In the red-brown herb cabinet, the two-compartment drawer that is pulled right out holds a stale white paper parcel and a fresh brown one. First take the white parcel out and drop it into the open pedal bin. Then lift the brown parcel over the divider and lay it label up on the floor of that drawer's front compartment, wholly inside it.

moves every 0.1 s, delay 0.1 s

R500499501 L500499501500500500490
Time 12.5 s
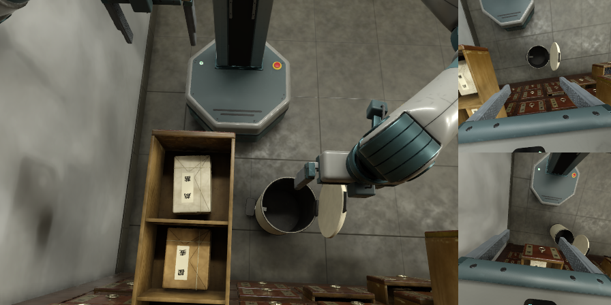C574 R466641354500600500600500495128e389607355 L556658276500600500600500495128e616606335

L494499502
L484499503499500500500
L468499505
L453499506498499500500
L441499507498498500500
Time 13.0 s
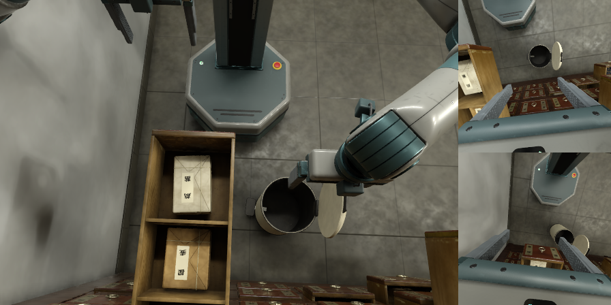C574 R466640354500600500600500495128e389607355 L549658277500600500600500495118e613606334

L434499508497498500500
L431499508
L431499509497499500500
L431499509497499501500
L431499509497498501500
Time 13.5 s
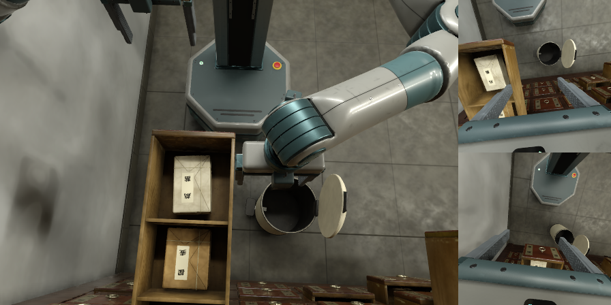C574 R466641354500600500600500495128e389607355 L524658280501600497600499498118e594605328

L431500509497498501500
L431502508
L432506508497499500500
L433510508497499500500
L444523508497499500500
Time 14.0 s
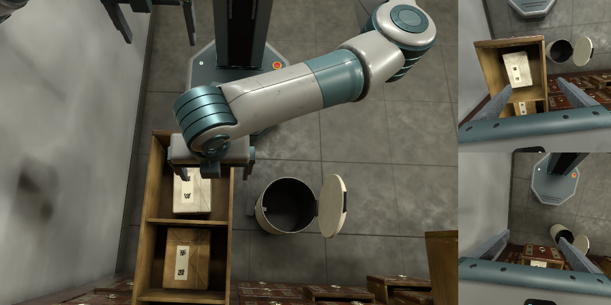C574 R466641354500600500600500495128e389607355 L492659283501600493600499500118e569604327

L461539506497499501500
L479553503
R503499501 L492561502
L498558501499500501500
L501550501
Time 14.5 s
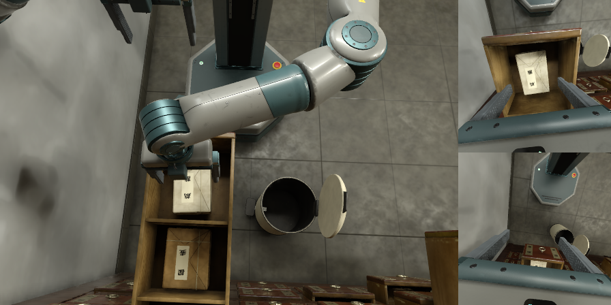C574 R466641354500600500600500495128e389607355 L478678284500600490600500501118e555613328

L501538502
L501528502
L501518502
hold
hold
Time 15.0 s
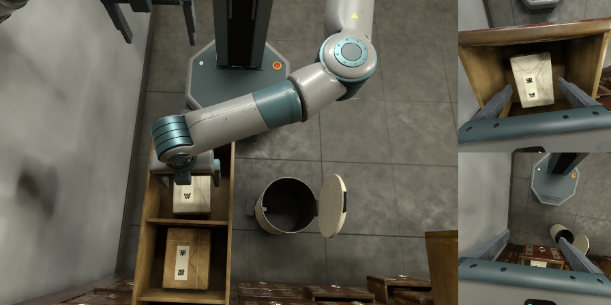C574 R466641354500600500600500495128e389607355 L478693285500599490600500501118e556623327

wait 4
L502498502
hold
hold
L502498501
hold
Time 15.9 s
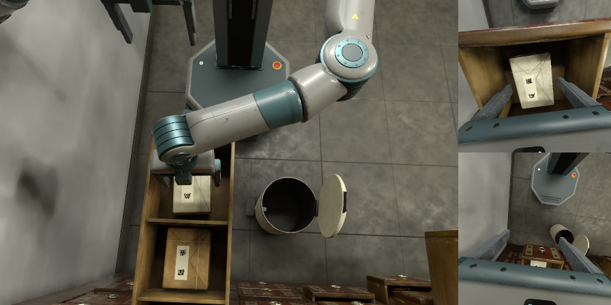C574 R466641354500600500600500495128e389607355 L478693285500599490600500501118e556623327

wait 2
L500502500
L500506498
L500512499
L501517500
L501522501
L501523501
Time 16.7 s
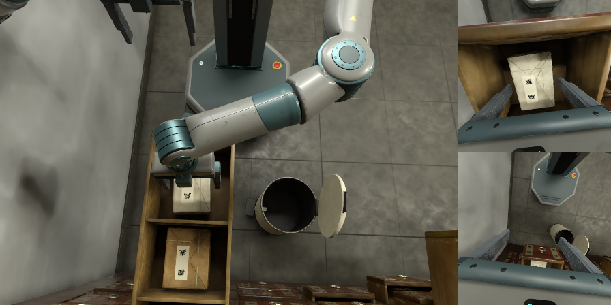C574 R466641354500600500600500495128e389607355 L478697284500599490600500501118e556625327

L501521501
L501516501
L501510501
hold
hold
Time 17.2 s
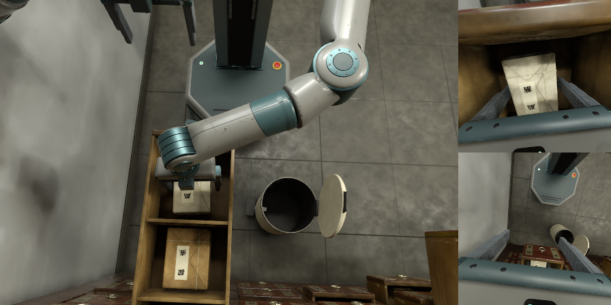C574 R466641354500600500600500495128e389607355 L478705284500599490600500501118e555630328

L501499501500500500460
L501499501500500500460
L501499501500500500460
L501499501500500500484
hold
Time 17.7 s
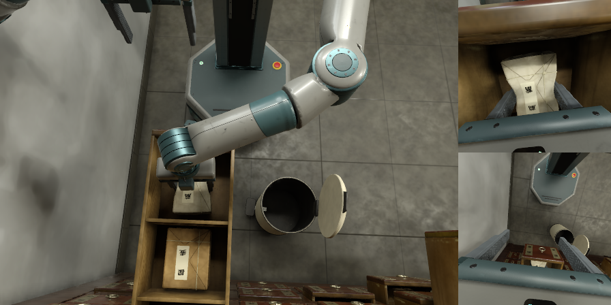C574 R466641354500600500600500495128e389607355 L478705284500599490600500501079e555630328

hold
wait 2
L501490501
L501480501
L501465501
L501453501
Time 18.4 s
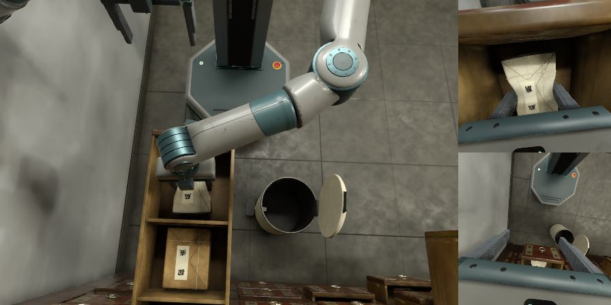C574 R466641354500600501600500495128e389607355 L478704284500599490600500501073e555629328

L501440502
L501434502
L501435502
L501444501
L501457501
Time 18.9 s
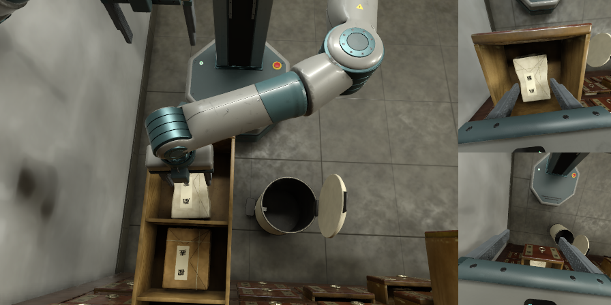C574 R466640355500600500600500495128e389607355 L478680284500599489600500501073e556615327

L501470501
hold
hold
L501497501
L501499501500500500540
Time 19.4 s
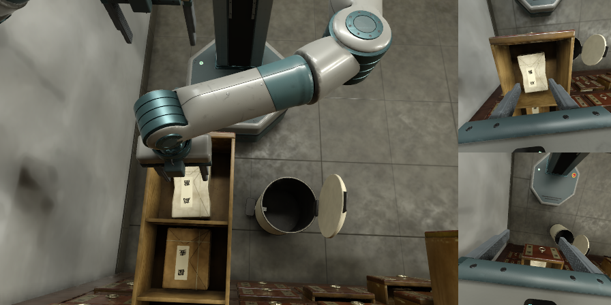C574 R466641354500600500600500495128e389607355 L478668284500599490600500501073e555608328

L500501498500500500540
L499504492500500500540
L499515490499500500514
L500529493
L501541498
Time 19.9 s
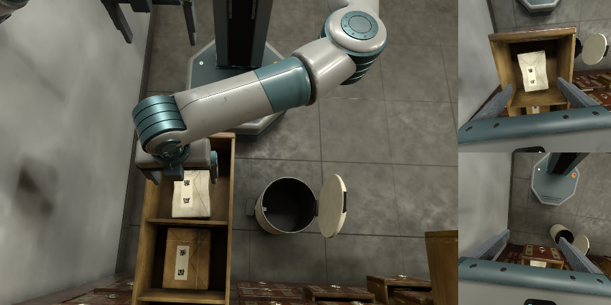C574 R466641354500600500600500495128e389607355 L478670282500599490600500501116e553609328

L502545501
L502541501
L501535501
L501527501
L501520501
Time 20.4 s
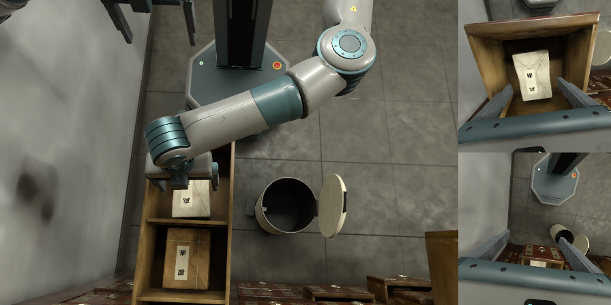C574 R466641354500600500600500495128e389607355 L478686281500599489600500501116e553619328

L501513502
L501507502
hold
hold
hold
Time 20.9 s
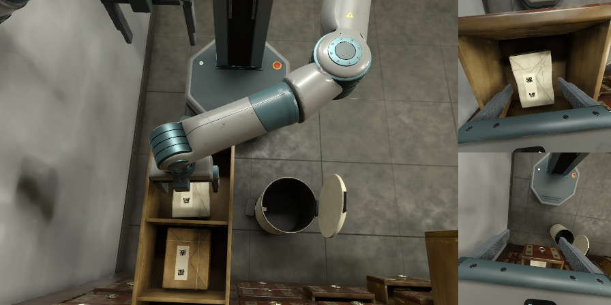C574 R466641354500600500600500495128e389607355 L478693281500599489600500501116e553623328

L501507501500500500497
L501515502
L501523502501500501500
L501526502
L502524501
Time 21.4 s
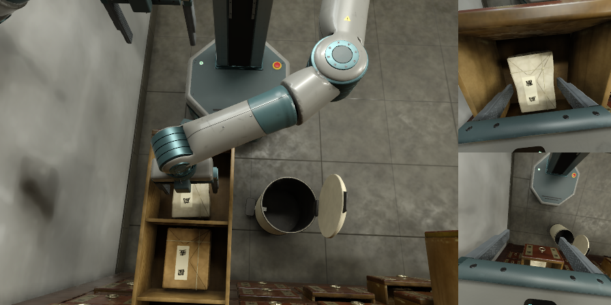C574 R466641354500600500600500495128e389607355 L477699281500599490600500501113e553625328

L502520501500500500500
L501512501
hold
hold
L501499502499500500460
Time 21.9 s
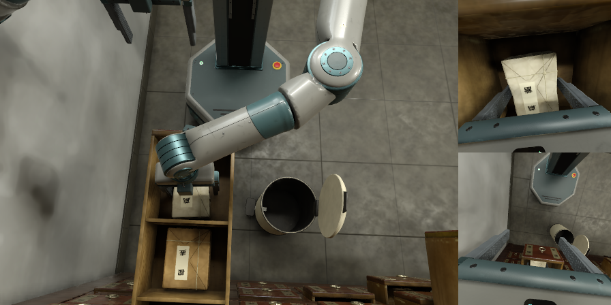C574 R466641354500600500600500495128e389607355 L478706281500600490600500501113e553630328

L501499501500500500460
L501499501500500500460
L501499501500500500490
L501499501500500500497
hold
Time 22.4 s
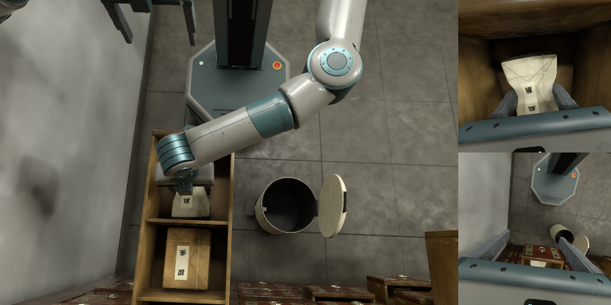C574 R466641354500600500600500495128e389607355 L478706281500600490600500501072e553630328

hold
hold
L501490502
L501480503
L501465504
L501453504
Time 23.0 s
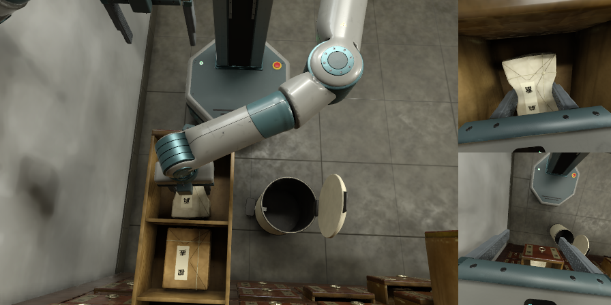C574 R466641354500600501600500495128e389607355 L478704281500600490600500501070e553628328

L501440504
L501433503
L501435503
L501442502
L501454502
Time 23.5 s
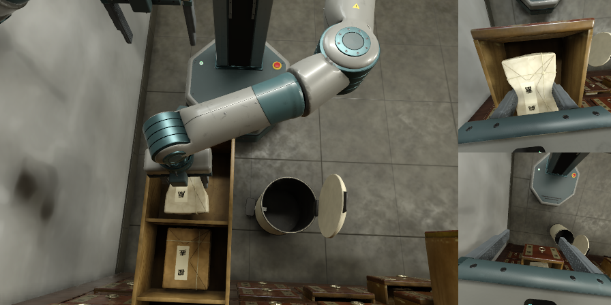C574 R466641354500600500600500495128e389607355 L478681282500599490600500501070e554615328

L502466501
L502480501
L502490501
hold
hold
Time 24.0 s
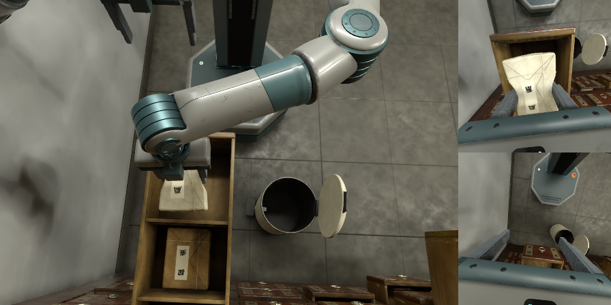C574 R466641354500600500600500495128e389607355 L478668282500600490600500501070e553608328

hold
L511498502
L523498503
L542498503
L555498503
L565498504
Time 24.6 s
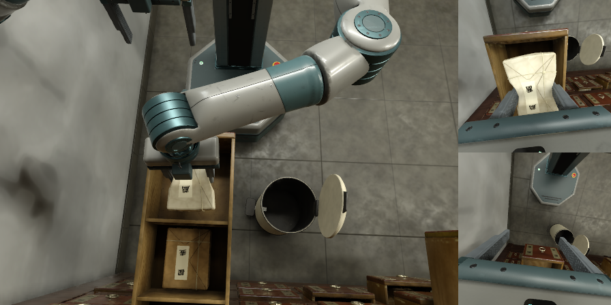C574 R466641354500600500600500495128e389607355 L482668283500599490600500501070e560607327

L569498504
L571498505500500500500
L571499505
L571504505
L570509504
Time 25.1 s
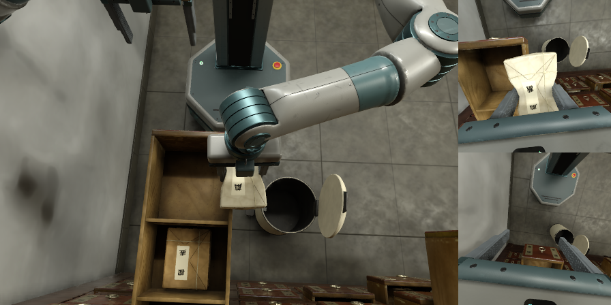C574 R466641354500600500600500495128e389607355 L512668284500599489600500501070e589608327

L568517504
L565524504
L561534504
L556541504
L549548504
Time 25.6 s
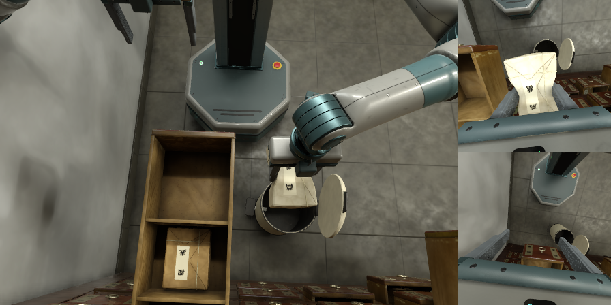C574 R466641354500600500600500495128e389607355 L540676285500599489600501501070e615614333

L543553503
L536557503
L531561503
L526563502
L522565502
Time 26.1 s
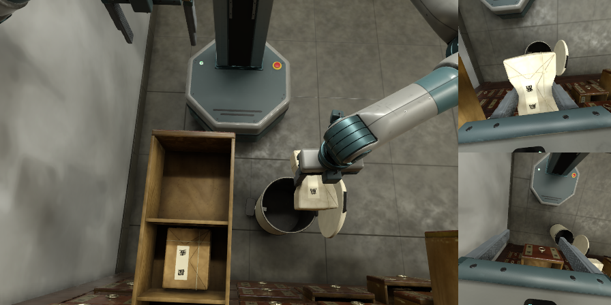C574 R466641354500600500600500495128e389607355 L557697286500599490600500501070e629627340

L518566502
L515567502
L512567501
L509567502
L506568502
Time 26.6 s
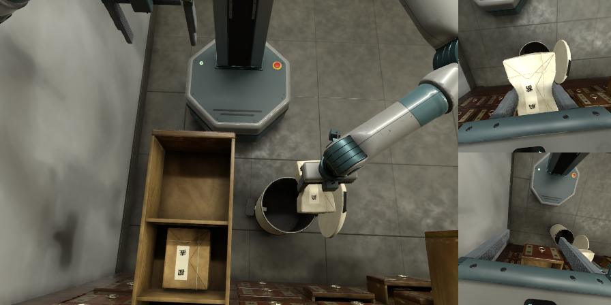C574 R466640354500600500600500495128e389607355 L566728286500600490600500501070e631642344

L504568501
L502568501
L502568501
L501568501
L500568501
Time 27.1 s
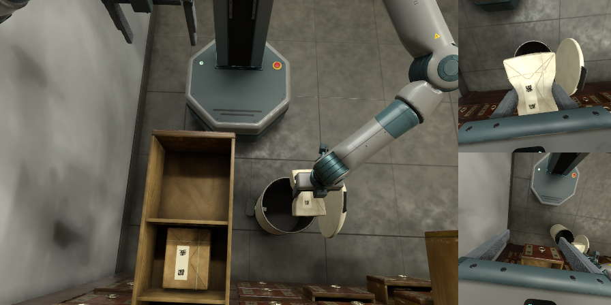C574 R466641354500600500600500495128e389607355 L568758286500600490600500501070e626657346

L499568501
L500567501
L500561501
L500553501
L500541501
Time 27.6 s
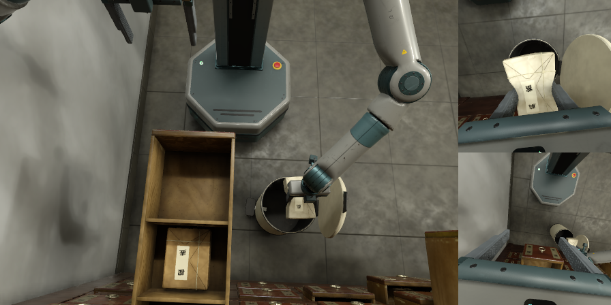C574 R466641354500600500600500495128e389607355 L568788286500600491600500501070e614674348

L500529501
L500516501
hold
hold
hold
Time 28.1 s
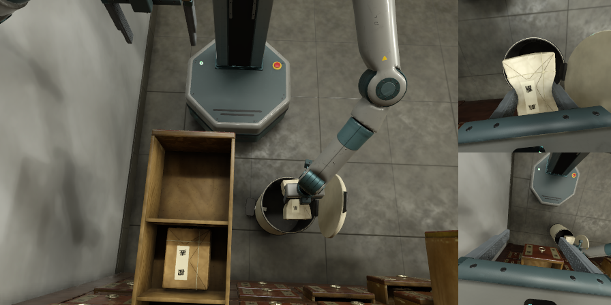C574 R466641354500600500600500495128e389607355 L568800286500600490600500501070e606681349

hold
L500498501499500500500
L500498501499500500540
L500498501500500500540
L500498501500500500540
L500499501500500500519
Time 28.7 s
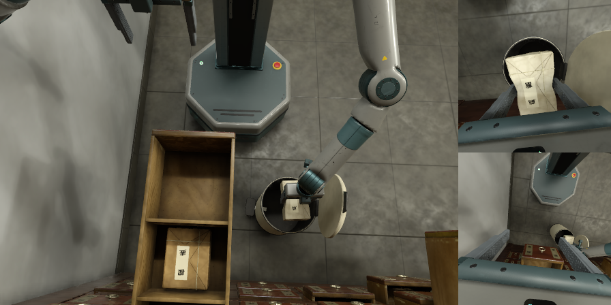C574 R466640354500600500600500495128e389607355 L568800286500599489600500501109e606681350

hold
hold
hold
hold
hold
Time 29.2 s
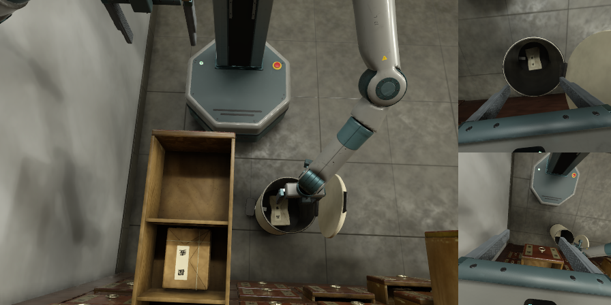C574 R466641354500600500600500495128e389607355 L568800286500599489600500501128e606681350

hold
L499499501
hold
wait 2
R501501491499500500500e500498501 L500489502
R502503478498500500500e498494503 L500476504
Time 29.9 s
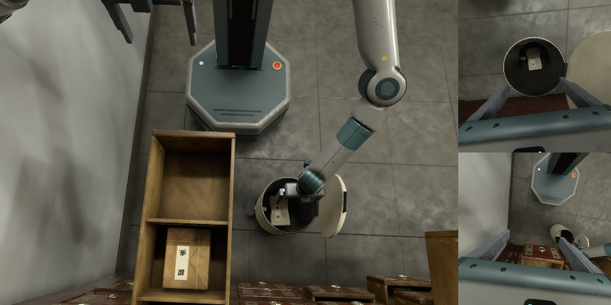C574 R466641354500600500600500495128e389607355 L567800286500599489600500501128e606681350

R504505461497500500500e497486505 L501459508
R505507447496500500500e498478506 L501446512
R506508437495500500500e503473504 L501437516
R506509431494500500500e508472501 L501433520
R505509429493500501500e513483494 L501432525
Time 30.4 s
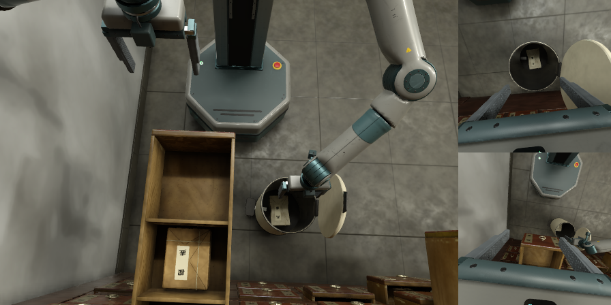C574 R468644335500600497600500495128e389601356 L568781290500599489600500501128e618672349

R505509428492500501500e518494488 L502433528
R506509428492501500500 L502434531e533464504
R506510428493500500500 L501437533e530465505
R506510428493500500500 L501442534
R506510428493500501500 L501450532
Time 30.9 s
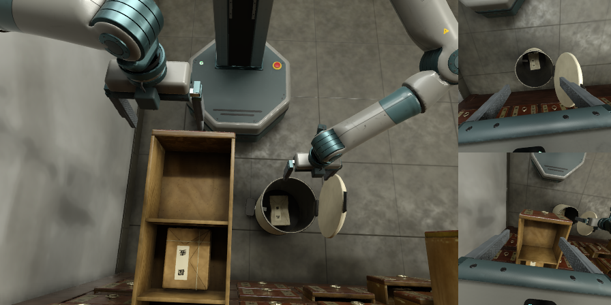C574 R470647307500599489600500495128e396597352 L568757301500599488600500501128e634656351

R507509428493500500500 L501461526
R507509429493500500500 L501472519
R506511429493501500500 L500483511
R506511429492501501500 L500492506
R506512429492500501500
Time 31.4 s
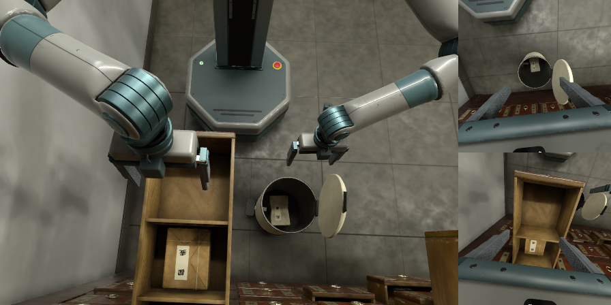C574 R473652274499598481600500495128e409601343 L569741311500599489600500501128e642648353

R506514429493500500500
R506517430493500500500
R506523434493500500500
R505536449493500501500
R503549465493500501500
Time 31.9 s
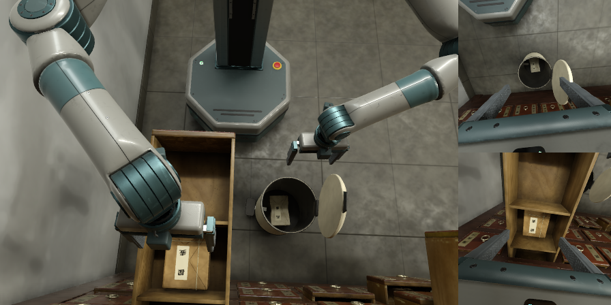C574 R475659247499596473600500495128e429606335 L569740311500599489600500501128e642648354

R502560482
R500563493
R500558499
R500548501
R500536502
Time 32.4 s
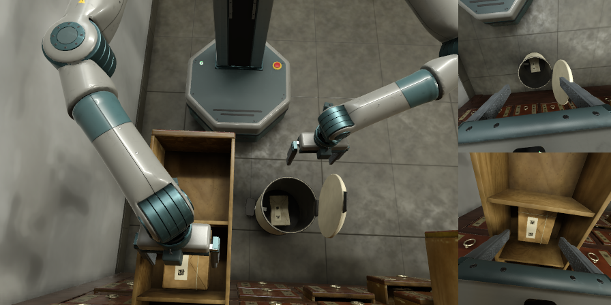C574 R476682237498595468600500495128e435619333 L569740311500599489600500501128e642648354

R500526502
R499515502
hold
hold
hold
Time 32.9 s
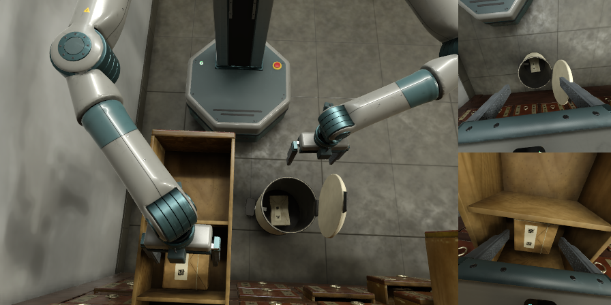C574 R476693237498595468600500495128e434625333 L569741311500599489600500501128e642648354

hold
hold
L499499501
R499497503
hold
L499499501
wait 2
R499507500
R498515500499500499500
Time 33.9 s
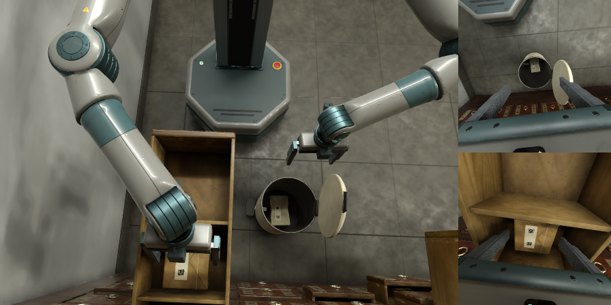C574 R476693238498595468600500495128e434625333 L569741311500599489600500501128e642648353

R499524500
R499526500
R499524501500500500500
R499520501
R500511501
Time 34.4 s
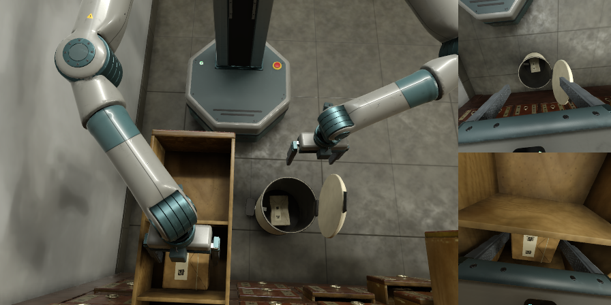C574 R476701237499594467600500495128e434630333 L569741311500599489600500501128e642648353

R500505502
hold
R499499502500500500460
R499499501500500500460
R499499501500500500471
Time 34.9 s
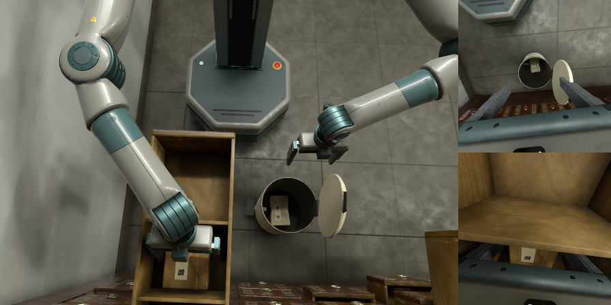C574 R476705237498595467600500495113e435631333 L569741311500599489600500501128e642648353

hold
hold
hold
R500491502
R500481502
R499465502
